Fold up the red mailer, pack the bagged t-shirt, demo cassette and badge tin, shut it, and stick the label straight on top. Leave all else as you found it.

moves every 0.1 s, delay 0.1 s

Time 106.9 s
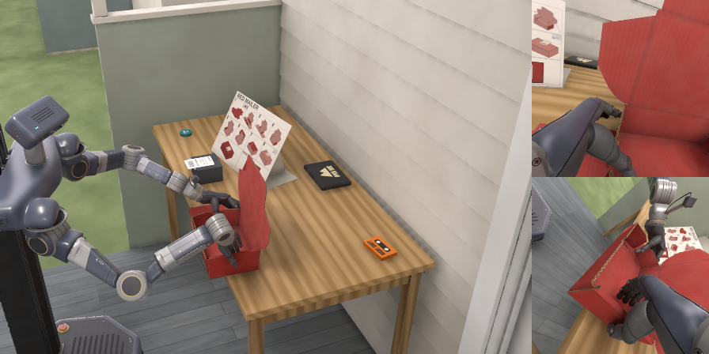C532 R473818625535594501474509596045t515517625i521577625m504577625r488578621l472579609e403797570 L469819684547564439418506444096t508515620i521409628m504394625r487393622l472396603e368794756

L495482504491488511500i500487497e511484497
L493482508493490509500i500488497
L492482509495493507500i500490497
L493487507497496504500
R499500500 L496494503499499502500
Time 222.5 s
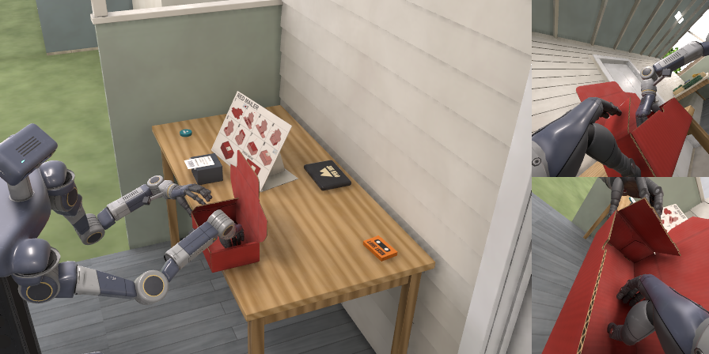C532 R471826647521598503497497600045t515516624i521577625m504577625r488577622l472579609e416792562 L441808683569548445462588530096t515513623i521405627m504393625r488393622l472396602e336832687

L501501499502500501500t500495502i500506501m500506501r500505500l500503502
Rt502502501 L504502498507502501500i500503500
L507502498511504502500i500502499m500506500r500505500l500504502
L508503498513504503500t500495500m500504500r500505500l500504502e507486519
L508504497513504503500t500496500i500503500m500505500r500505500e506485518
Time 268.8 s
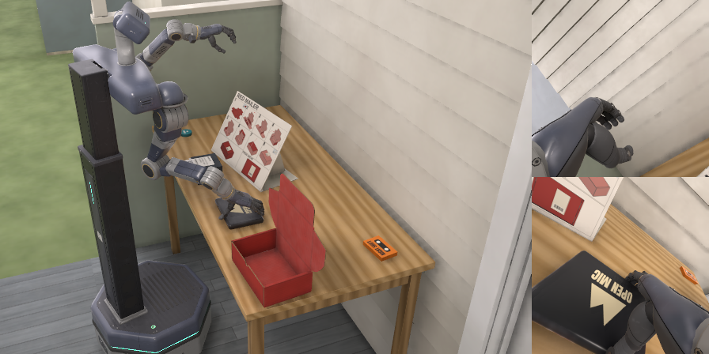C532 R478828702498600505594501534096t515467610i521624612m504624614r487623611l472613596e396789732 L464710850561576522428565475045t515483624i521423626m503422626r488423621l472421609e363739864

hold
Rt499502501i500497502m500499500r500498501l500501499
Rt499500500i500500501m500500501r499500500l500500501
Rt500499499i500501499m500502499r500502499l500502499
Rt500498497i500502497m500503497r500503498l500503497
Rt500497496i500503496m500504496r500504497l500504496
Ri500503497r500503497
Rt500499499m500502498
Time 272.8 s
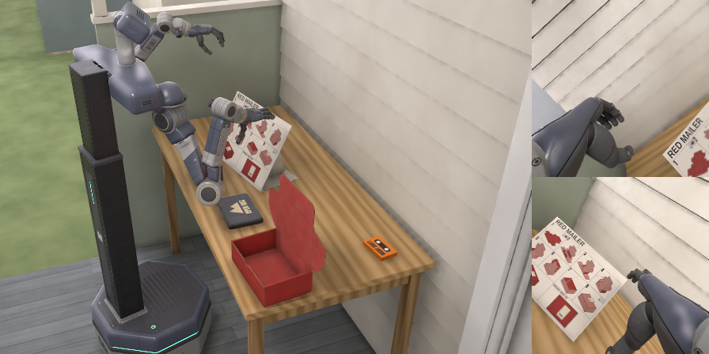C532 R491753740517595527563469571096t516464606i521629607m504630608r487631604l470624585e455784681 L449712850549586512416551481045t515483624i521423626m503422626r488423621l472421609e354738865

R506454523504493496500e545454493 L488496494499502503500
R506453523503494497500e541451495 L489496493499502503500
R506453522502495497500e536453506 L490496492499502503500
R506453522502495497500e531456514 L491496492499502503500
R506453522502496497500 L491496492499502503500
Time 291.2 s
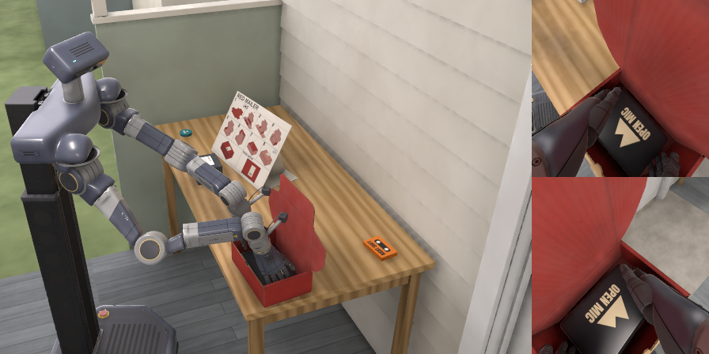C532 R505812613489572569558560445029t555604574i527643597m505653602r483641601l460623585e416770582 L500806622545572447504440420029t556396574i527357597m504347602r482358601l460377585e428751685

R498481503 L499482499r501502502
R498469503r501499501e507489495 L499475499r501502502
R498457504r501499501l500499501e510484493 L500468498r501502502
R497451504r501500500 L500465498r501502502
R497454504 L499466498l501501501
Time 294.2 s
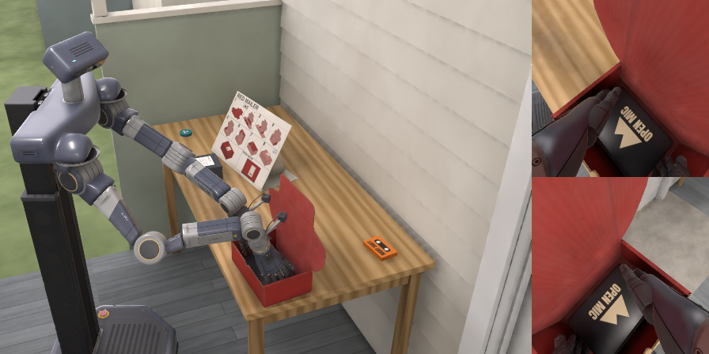C532 R505813614490573568558560445029t555604574i527643597m504652603r483643599l461621586e416771582 L500813621545572447504439420029t556396574i527357597m505347602r483356597l460377585e426753683

Rm500502498r500497503l499501499
Rr500499502 Lr500497498
Rr499500501l499500500 Lr500500501
Rl500501499
Rm500502497r499502498l500501500 Lr500501501
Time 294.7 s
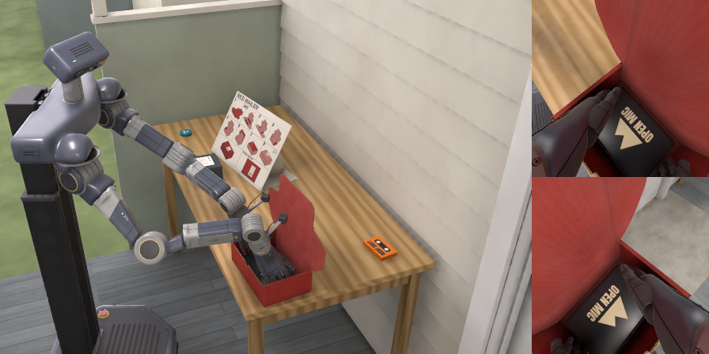C532 R505813613489572569558560446029t555604574i527643597m505652604r483641601l460622585e416771582 L500813622545572447504439421029t556396574i527357597m505347602r482354596l461377585e426754685

Rr500503496 Lm499499499l500500501
Rm499502496r500503496
Rm499502496r500502498l500500499 Ll499501501
Rm499502495 Ll500502502
hold
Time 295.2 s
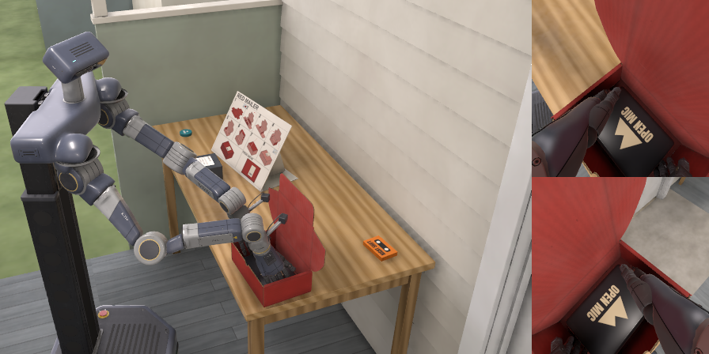C532 R505813613489572569558561446029t555604574i527643597m504652604r483644598l460623585e416771582 L500813622545572447504439421030t556396574i527357597m504347602r482355597l460376585e426754685

Rm500501497l500501499 Ll499500500
Rm500499501
R499499502i500501499m501500501 L499499502
Rm501500500l500501499 Ll500501501e502497501
R498499502i500499500m500501500 L498499503
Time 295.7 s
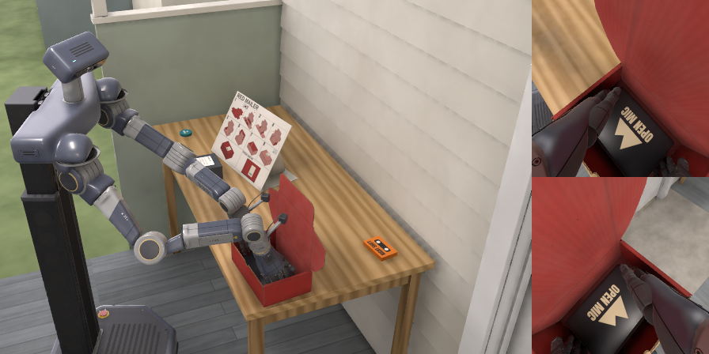C532 R505813613489572569558561446029t555604574i527644597m504653602r483645598l460624585e416771582 L500813622545572447504439421029t556396574i527357597m504347602r482355597l460377585e426754685

Ri500499500l500500499 Lm501499499
Ri500500499l500500499 Lm501499499
Ri500499501
R499499501i500500501l500500499 L499496501l501500500
L499489500
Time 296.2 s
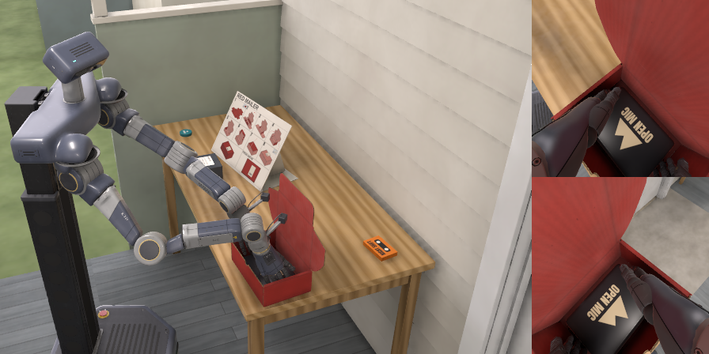C532 R504813613489572569558561446030t555604574i527644596m504654602r483645598l460623585e416771582 L500813623545572447504439421029t556396574i527357597m504347602r482355597l460377585e427754686

L499484500
Rl500501498 L499483501
Rl500501498 L499484501
R499497502l500501497 L500484499m500501500
R499495502l500501497 L500484498
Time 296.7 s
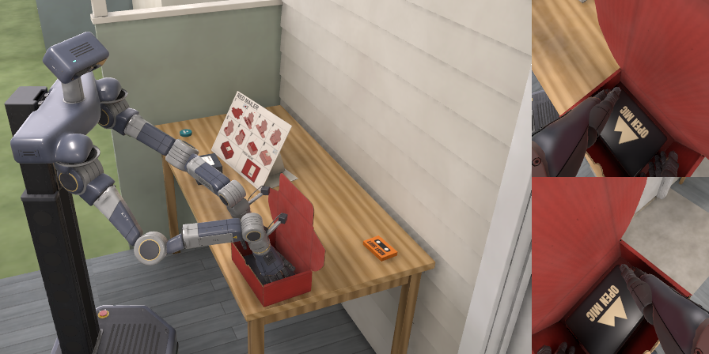C532 R504813614489572569558561446030t555604574i527644597m504654602r483645598l460622587e416771582 L500806623545572447504439421030t556396574i527357597m504346602r482355597l461377585e428752687

R499493501l499502496 L499484499
R498490501 L499484500
R498486501l499502497 L500484500500500500500
R499482501 L499484500
R499477501l500502497 L499483500
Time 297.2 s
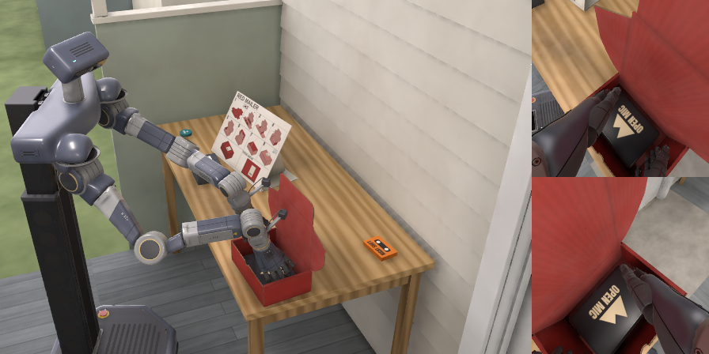C532 R504809614489572569558561446030t555604574i527644597m504654602r483645598l460622587e416770582 L501797622545572447504439421029t556396574i527357597m504347602r482355597l461377585e429748686

R498471502 L499482500
R497464503 L499482500
R497461504e510484495 L499482501
R498461504 L499481500
R498470503 L499485501
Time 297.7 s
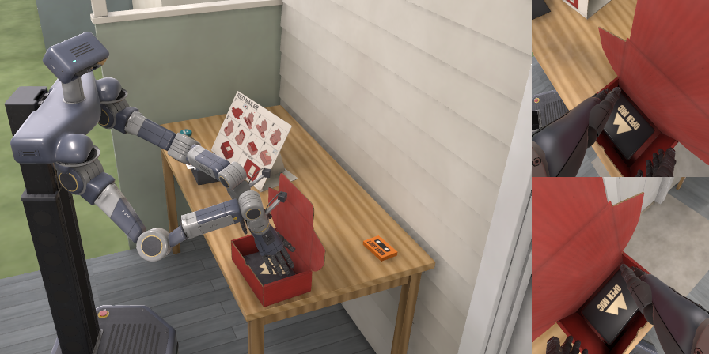C532 R504792615490572569558561446030t555604574i527644597m504654602r483645598l461621587e419765580 L501788621545572447504439421029t556396574i527357597m504347602r482355597l461377585e430744685

R498486502
R499496501 L499498501
hold
hold
R498482503496496494500 L492480515507509495500e509499517
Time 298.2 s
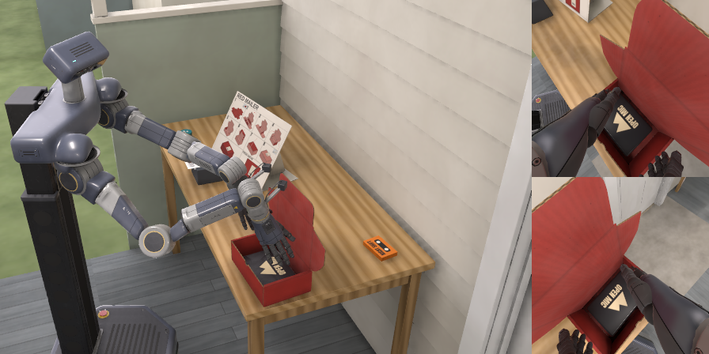C532 R504784615489572569558561446030t555604574i527644597m504654602r483645598l461621587e422762579 L501784621545572447504439421029t556396574i527357597m504347602r482355597l461377585e431743685

R497465504491492487500 L486462529515517491500e513499534
R495459505490490485500 L485456536518519489500e512496536
R494461505490490485500 L487457535518520489500e510493535
R494462503490490485500 L490457535518520490500e510486534
R493463503490489484500 L493458535519519490500
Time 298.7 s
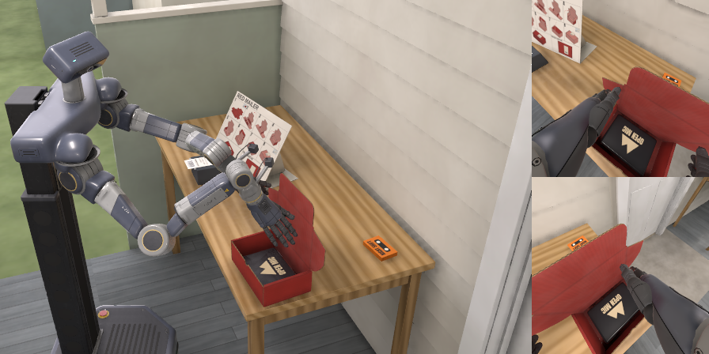C532 R503769616497582557576539448030t555604574i527644597m504654602r483645598l461621587e422759576 L496767634543577453472462412029t556396574i527357597m504347602r482355597l461377585e436741701

R491464503490489484500 L497459536519519489500
R490465504489489484500 L499460537518520489500
R489465504489489484500e498491489 L500461539517520490500e501479544
R488466505489489484500e497492488 L502462540518519490500e497477546
R488467504489489483500e496494489 L503464539518519489500e493480547
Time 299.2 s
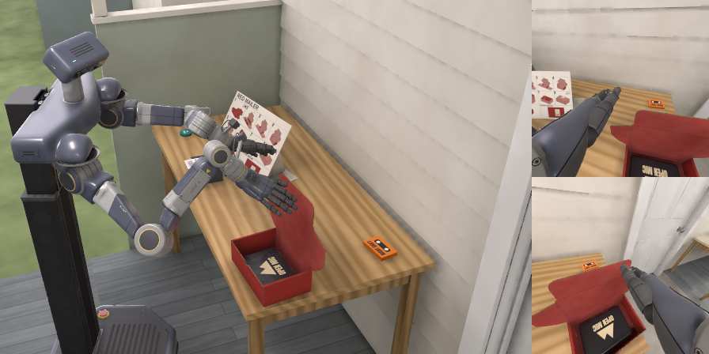C532 R500751617512590541591506460030t555604574i527644597m504654602r483645598l461621587e421755571 L494746652544582464439498421029t556396574i527357597m504347602r482355597l461377585e439731722

R487468503489488483500 L502466539517519489500e488482548
R486469503490488484500 L501468540517519490500
R485470504490489484500 L499469541518520490500
R485470504490489484500 L495471541518520489500e471492552
R485470503490489484500 L491473541517519489500e466494550
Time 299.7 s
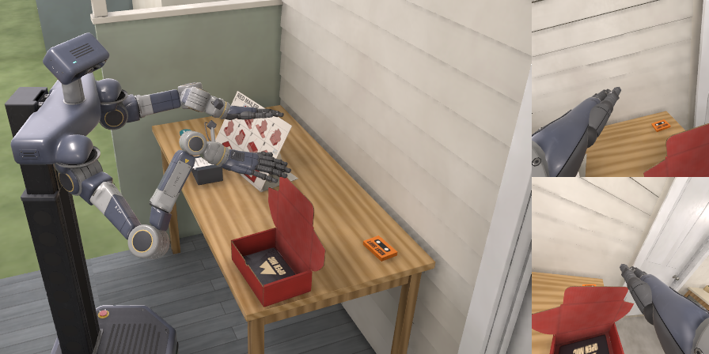C532 R493732618536590526593467486030t555604574i527644597m504654602r483645598l461621587e418752565 L496726677550583476417538458029t556396574i527357597m504347602r482355597l461377585e431722750

R485470503490490484500 L485475540517519489500e460500549
R485470503490490485500 L480478539518519489500e454504547
R485469503490490485500 L475479539518519490500e449503542
R486471503491491486500e497497495 L473481536516518491500e448506536
R491481502495494492500e497495494 L482488522510511494500
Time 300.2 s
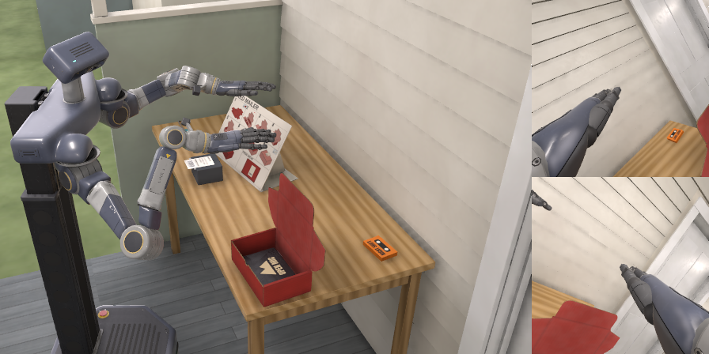C532 R486715620557580518579440513030t555604574i527644597m504654602r483645598l461621587e415749560 L488713700560578484421561507029t556396574i527357597m504347602r482355597l461377585e408721776

R496494501e498497496 L493496508503504498500
R500500499500500500500
R501501499
L500500499
hold
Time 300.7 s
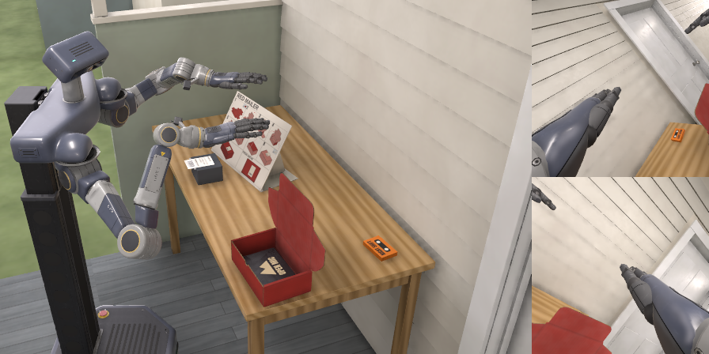C532 R485710620562576517574436520030t555604574i527644597m504654602r483645598l461621587e414747558 L484710705562576484426564520029t556396574i527357597m504347602r482355597l461377585e399722782

R497499500
L498499499
hold
R499500499
hold
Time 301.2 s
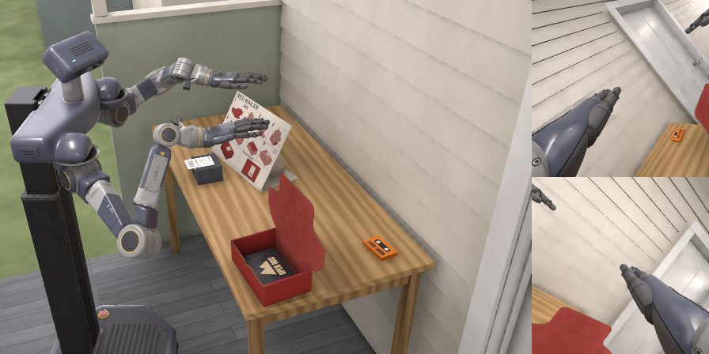C532 R484710620562576517574435520030t555604574i527644597m504654602r483645598l461621587e414747558 L484710705562576484426564520029t556396574i527357597m504347602r482355597l461377585e399722782

R498499500
B502500498
B508499493
B517497485
B526496478
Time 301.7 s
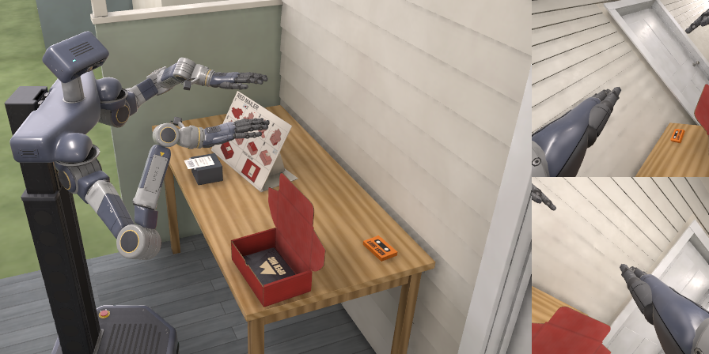C532 R484710619563576516574435519030t555604574i527644597m504654602r483645598l461621587e414747557 L485709704562576483427565520029t556396574i527357597m504347602r482355597l461377585e402722781

B533495471
B540493465
B545492460
B549491457
B552491455
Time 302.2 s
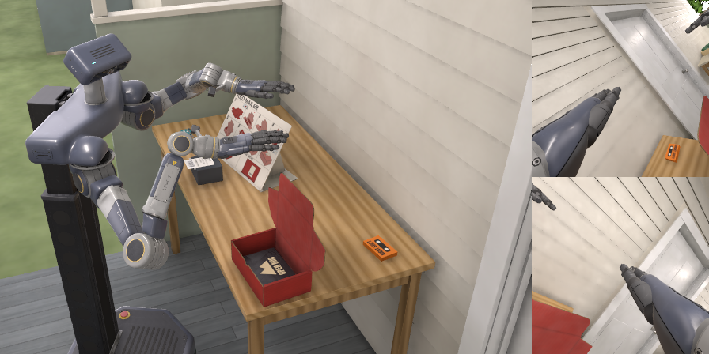C532 R499710599564577509576436510030t555604574i527644597m504654602r483645598l461621587e421747546 L509710683560577476429564529029t556396574i527357597m504347602r482355597l461377585e435722769

B553490453
B553490453
B551491455
B548492458
B543492462
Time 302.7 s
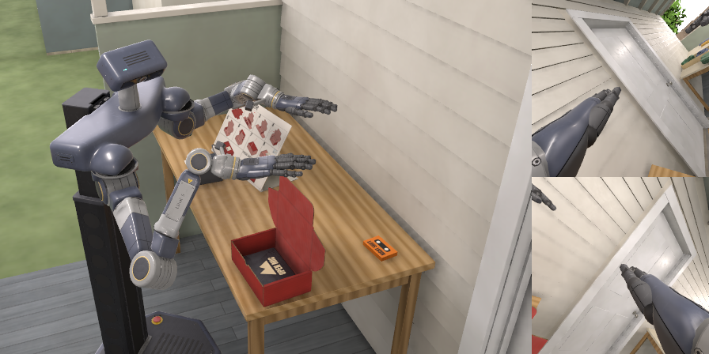C532 R514710566564577497576436497030t555604574i527644597m504654602r483645598l461621587e428747528 L539710647554577466435564541029t556396574i527357597m504347602r482355597l461377585e481722745

B537494467
B530495473
B523496480
B514498488
hold
